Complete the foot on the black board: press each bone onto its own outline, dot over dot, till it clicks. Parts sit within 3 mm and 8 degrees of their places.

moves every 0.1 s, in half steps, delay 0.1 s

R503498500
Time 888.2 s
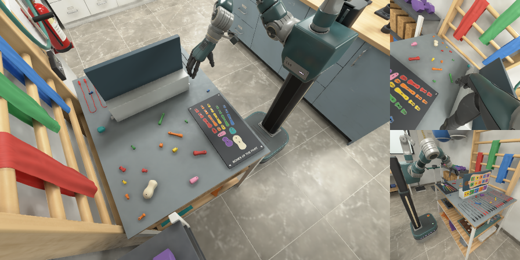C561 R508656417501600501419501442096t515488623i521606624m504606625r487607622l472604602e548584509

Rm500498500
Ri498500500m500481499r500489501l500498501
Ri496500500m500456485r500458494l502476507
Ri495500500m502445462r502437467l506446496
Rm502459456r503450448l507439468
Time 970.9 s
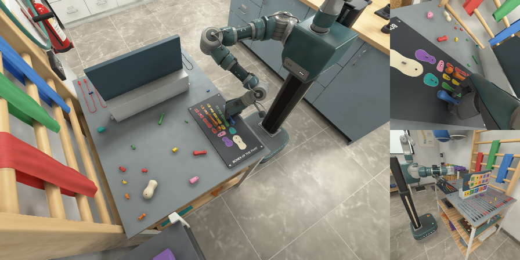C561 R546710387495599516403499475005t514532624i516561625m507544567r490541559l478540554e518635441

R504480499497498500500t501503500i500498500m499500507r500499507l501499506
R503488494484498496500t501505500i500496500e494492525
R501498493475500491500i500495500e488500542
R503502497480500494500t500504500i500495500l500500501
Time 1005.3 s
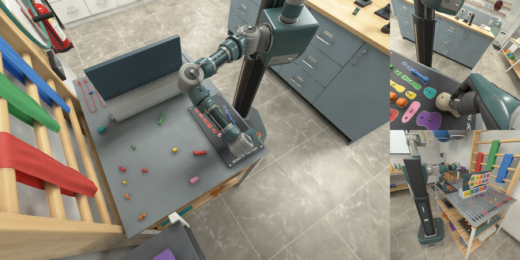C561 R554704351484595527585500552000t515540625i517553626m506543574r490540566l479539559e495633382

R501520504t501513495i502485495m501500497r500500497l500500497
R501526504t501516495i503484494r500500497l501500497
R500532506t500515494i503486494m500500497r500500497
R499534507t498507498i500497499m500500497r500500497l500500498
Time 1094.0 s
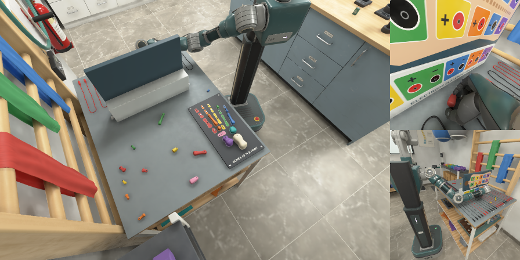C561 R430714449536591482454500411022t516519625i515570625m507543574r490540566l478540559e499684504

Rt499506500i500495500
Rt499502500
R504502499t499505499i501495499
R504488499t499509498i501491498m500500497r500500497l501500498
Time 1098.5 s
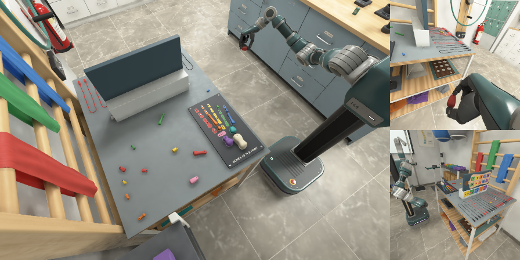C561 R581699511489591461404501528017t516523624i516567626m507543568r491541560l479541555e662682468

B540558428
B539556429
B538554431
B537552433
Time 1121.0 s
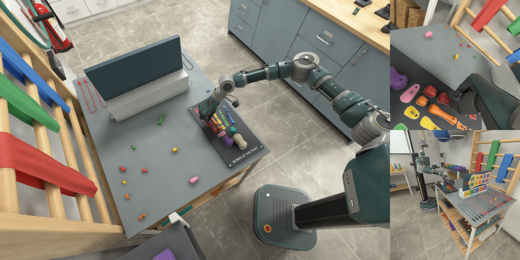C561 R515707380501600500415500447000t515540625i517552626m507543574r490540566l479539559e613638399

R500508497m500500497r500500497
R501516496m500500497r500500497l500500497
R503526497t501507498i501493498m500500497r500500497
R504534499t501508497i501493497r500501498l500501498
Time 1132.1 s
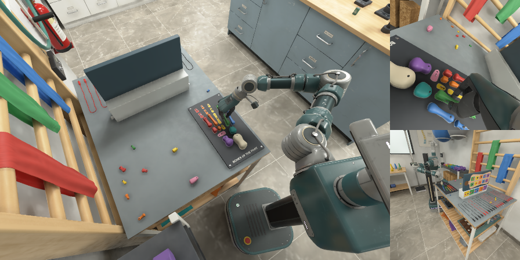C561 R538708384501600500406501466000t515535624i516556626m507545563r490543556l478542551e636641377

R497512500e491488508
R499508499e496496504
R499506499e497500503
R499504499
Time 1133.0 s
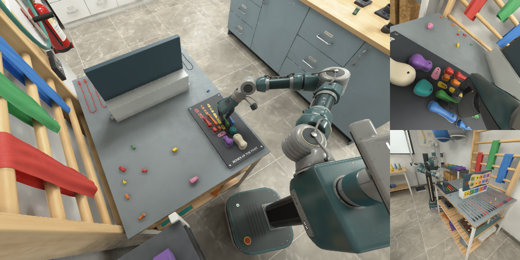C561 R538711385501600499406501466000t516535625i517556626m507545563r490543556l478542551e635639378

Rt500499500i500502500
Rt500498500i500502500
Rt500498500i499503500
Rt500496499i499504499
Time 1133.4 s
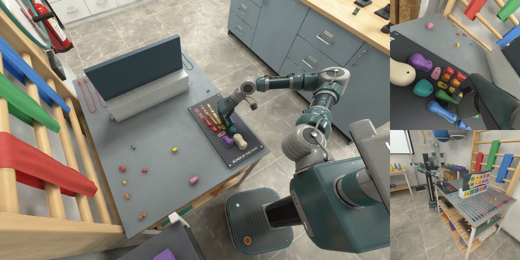C561 R538711385501600499406501466003t515533625i517558627m507545563r490543556l478542551e635639378

Rt500499499i499505499
Rm500500502r500499502l500499501
Rt500502500i500501500r500498504l500499504
R499496496m500499507r500496505l500499503
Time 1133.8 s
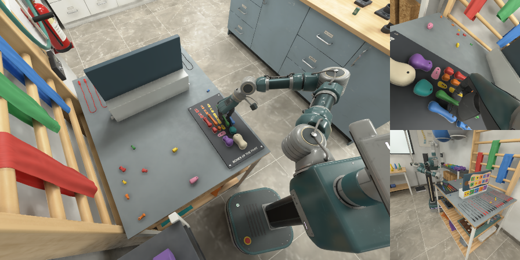C561 R538711385501600499406501466008t515531624i516563626m507545564r490543557l478541551e635639378

R499488496m500499504r500498506l501499505
R500482497i500499500r500500504
R499478499m500499504r500501503l500500503
R500484494t499504500i500494500m499500506r500500503l500499503
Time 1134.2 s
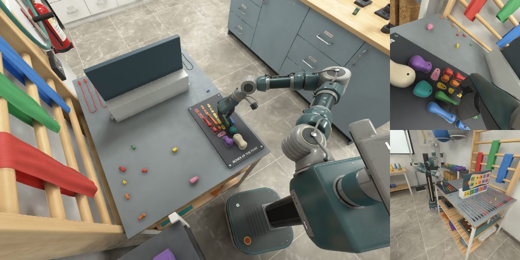C561 R538709385501600500406501466005t515532624i516562626m507543569r490540563l479540557e635637378

R504494490500500503500
R504502490t500504500i501493499
Rt500504500i501493499
R499502496
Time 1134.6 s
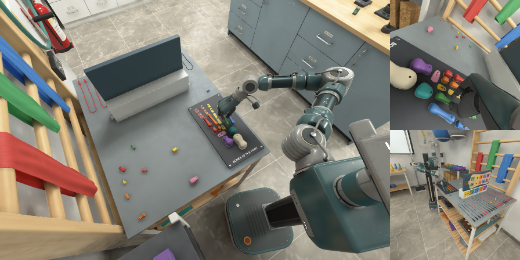C561 R538707384500600499406500466000t515536624i516556626m506543574r490540566l478539559e637637377

R500504497t500504500i500496500
R500506497t500504500
R499508499t500504500
R497512497t501503499i501496499
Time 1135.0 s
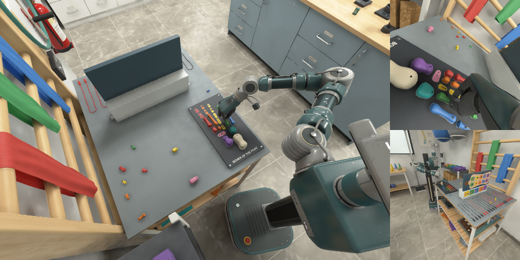C561 R539708383500600499406500466000t515539624i516552626m506543574r490540566l478539559e637638377

R499516499t501508497i502491497m500500498r500500499l501501499e490498507
R500520497t501509497i502491497m500500497r500500497l501501498e489492508
R501526499t501510497i501491497l501500497e487488510
R501528499t501507498i500495498m501500497r500500497l500500497
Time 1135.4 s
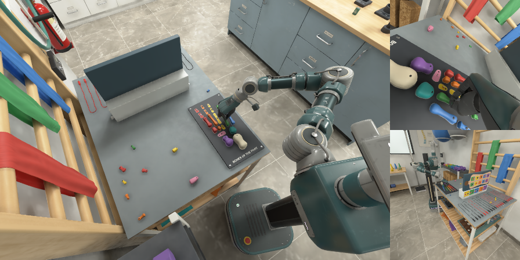C561 R538709383499600500406499466000t515541624i518548625m506544573r490540565l479539558e636636378

hold
Rm500500497r500501498
hold
hold
R503506500
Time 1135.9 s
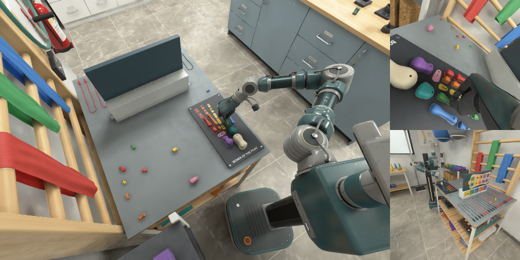C561 R538710383499600500406499466000t514541624i517547624m506544569r490541561l479539555e635635378

R499484499l500501499
R477460486500494500500t501500499i500501500m500500501r500500501l500500501
R454442470503490503500t501490500i498512501m500500504r500500502l500500502
R424448454504486501500t501483501i498520501m500500506r500498503l501498503
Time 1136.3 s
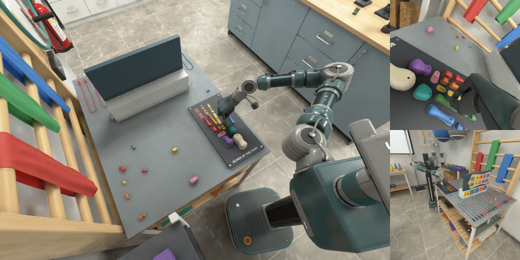C561 R536706383500600499407500464000t514541624i517550625m506543568r490541561l478540555e634633379

R401464446504484501500i498518500r500499503l501499503
R387478443506484503500l500500502e395500553
R386486441506484503500r500500502e387506547
R387490440504484504500r500501502e378508539
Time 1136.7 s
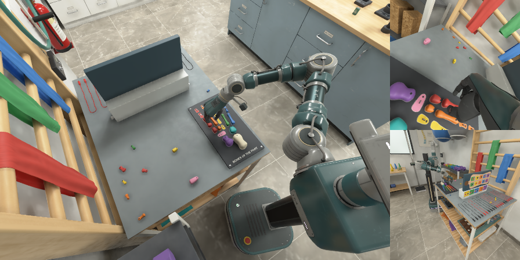C561 R517698372498600503411500454016t515525625i515568625m506544574r490540565l479539559e617630388

R389494438504482504500i500501500l500500501e374508529
R387496440504482504500e370510519
R389498441504484504500e373510508
R389498441506484506500e374510498
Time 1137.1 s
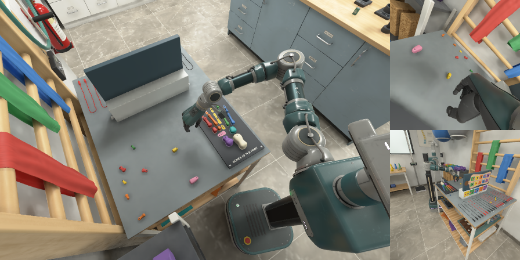C561 R492696360496600505418500443017t515524625i515570625m506544574r490540566l478539560e590632395

R391502441506484506500
R391504441504484504500
R391506441503484506500
R391506441504484507500
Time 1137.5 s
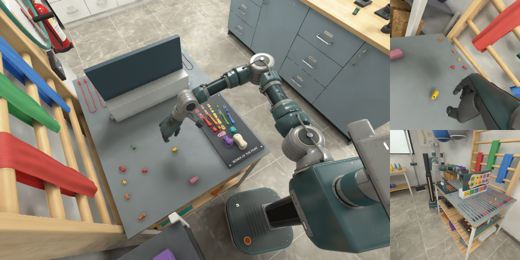C561 R468697347493599508426500433018t515524625i515570625m506544574r490541567l478539560e562634392

R391508441504484507500e386506450
R393512443503482506500
R393516443504482507500
R396522443504484507500
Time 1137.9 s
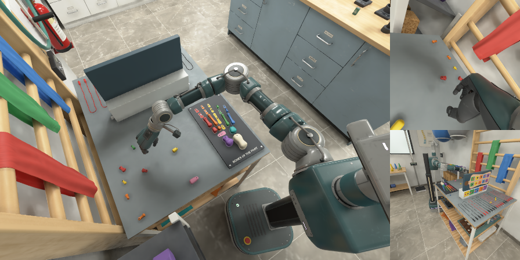C561 R443699335488599509435499424018t515524625i515570625m506544574r490541567l478539560e538636381

R399524446503486506500
R413526454503486506500
R427526463503488506500
R445520473501492504500
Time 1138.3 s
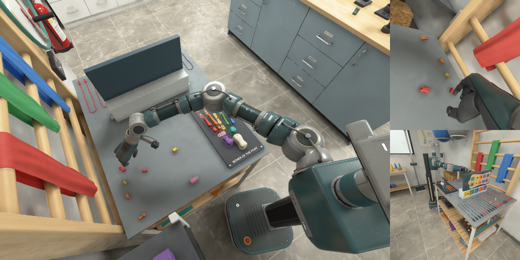C561 R421704323484598509444499417018t515524625i515570625m506544574r490541567l478539560e518642362

R463516480503494503500
R483508489
hold
hold
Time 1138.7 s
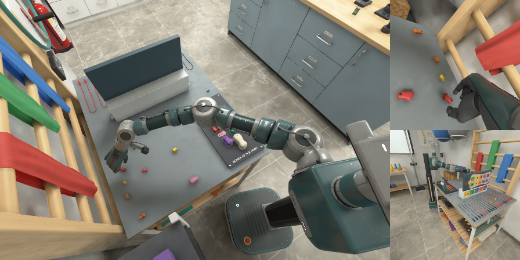C561 R412708318482598510448499414018t515524625i515570625m506544574r490541567l478539560e510646349

hold
hold
hold
R506498497
R509496497
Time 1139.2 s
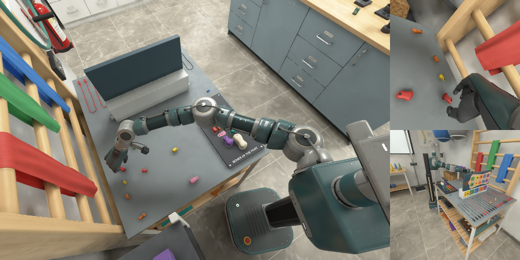C561 R412708318481598510448499414018t515524625i515570625m506544574r490541567l478539560e510646350

hold
hold
hold
R499512487e489504480
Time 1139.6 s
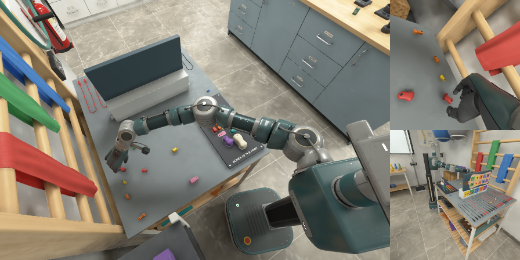C561 R412708318481598510448499414018t515524625i515570625m506544574r490541567l478539560e511646350

R496526479499498501500
R497530483
R501526496500500500500
R504518499
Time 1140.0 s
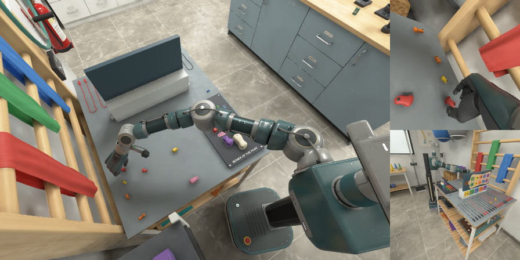C561 R411713316481598509449498414018t515524625i515570625m506544574r490541567l478539560e509648347

R504510499t500505499i500498500
R504508499t501507499i500495500
R504510499
Ri500495500
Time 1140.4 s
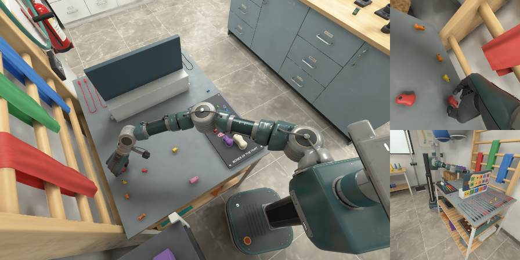C561 R411715316481598509449498414014t514526624i515567625m506543574r490541567l478539560e509649346

Rt501505500i500495500
Ri500495500
Rt501504500i500495500
Rt501505500i501495500
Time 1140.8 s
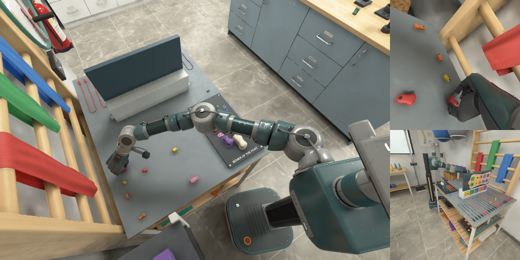C561 R411715316481598509449498414009t514529624i515562626m506543574r490541567l478539560e509649345

Rt501503499i500497499r500500499
Rt502506498i501495498m500500497r500500497l501501498
hold
R504504499t502508499i501495499m500500497r500500497l501500497
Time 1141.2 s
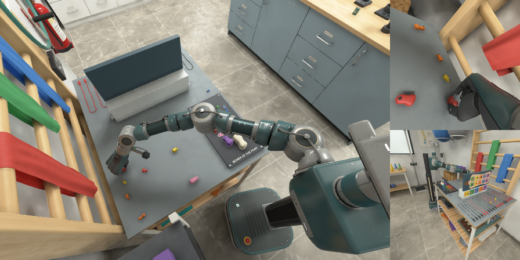C561 R411715316481598509449498414008t514529624i516560625m506544574r490541565l479539559e509649345

R504486499m500500497r500500497l500500498
R508462500m500500497l500500498
R524436513499504501500i501494498m500500497r500500497l500500498
R548426531499508501500t500505499i500495498m500500497r499501498l500501498e539454579
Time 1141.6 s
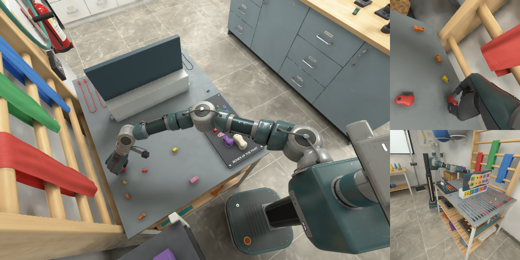C561 R412710316481598509449498414006t515531625i516561626m506544569r490540562l479540556e511645351

R575440556500512500500m500500499e564454599
R594458570500512500500e583462604
R604474574500512500500e593478597
R607482574500512500500i501494499e598484585
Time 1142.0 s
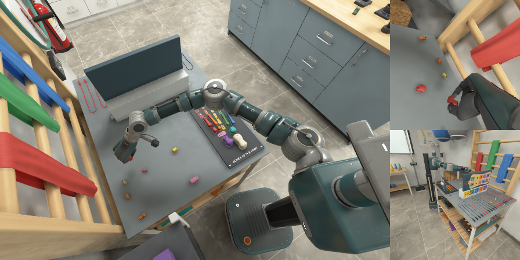C561 R426700327481598511442498418007t515530625i515560625m506544568r490541560l478541554e523638369

R608494576500512497500t501506498m500500499
R607496577500512497500i501493498
R606498578501512499500r500501499l500500499
R606500578500512500500m500500499
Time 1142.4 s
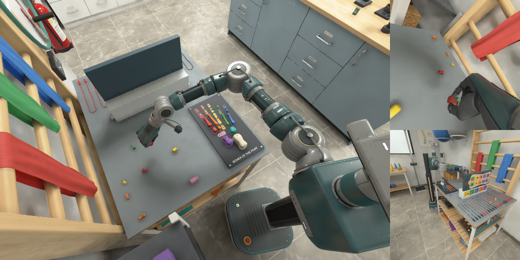C561 R451697347483598513434498425007t515530624i516560626m506544567r490541560l478541554e553635389

R606504578500512500500
R606506578501512499500
R604508577501512499500
R606510576500512497500e612492508
